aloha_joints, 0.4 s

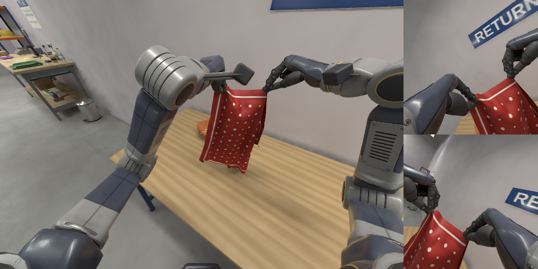R joints 46 76 -24 108 66 -83 22, 517 -202 1311, 53 37 -76, 76 19 62, 0, tips 15 44 125, 24 46 124, 6 53 128, -10 43 55, -22 42 50. L joints -6 79 -30 103 17 -96 40, 517 -61 1311, 53 -36 -77, -77 18 -61, 0, tips 13 -41 124, 23 -43 123, 9 -53 126, -10 -43 56, -22 -42 51. Torso joints 594. Base. Head 0 40. Camera 121 -2 1465, 76 0 -65, 0 -100 0
[-0.099, 1.371, -0.531, 1.800, 0.299, -1.678, 0.698, 0.00, 0.013, -0.041, 0.124, 0.023, -0.043, 0.123, 0.009, -0.053, 0.126, -0.010, -0.043, 0.056, -0.022, -0.042, 0.051, 0.810, 1.322, -0.414, 1.885, 1.146, -1.457, 0.389, 0.00, 0.015, 0.044, 0.125, 0.024, 0.046, 0.124, 0.006, 0.053, 0.128, -0.010, 0.043, 0.055, -0.022, 0.042, 0.050, 0.594, 0.000, 0.000, 0.000, -0.001, 0.701]

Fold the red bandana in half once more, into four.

[-0.099, 1.371, -0.531, 1.800, 0.299, -1.677, 0.698, 0.00, 0.017, -0.062, 0.116, 0.020, -0.038, 0.121, 0.006, -0.041, 0.120, -0.010, -0.043, 0.056, -0.022, -0.042, 0.050, 0.810, 1.322, -0.414, 1.885, 1.146, -1.456, 0.390, 0.00, 0.017, 0.068, 0.116, 0.021, 0.038, 0.121, 0.005, 0.038, 0.120, -0.010, 0.043, 0.055, -0.021, 0.041, 0.050, 0.594, -0.031, 0.024, -0.197, -0.001, 0.701]
